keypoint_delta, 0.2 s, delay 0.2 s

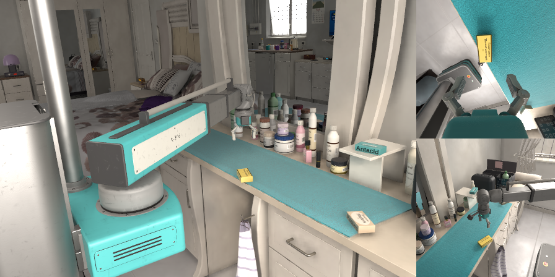R 121 447 1454, 0 100 0, 99 0 12, 70. Camera 625, -2 29 96, 100 6 0

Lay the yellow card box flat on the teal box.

R500548500
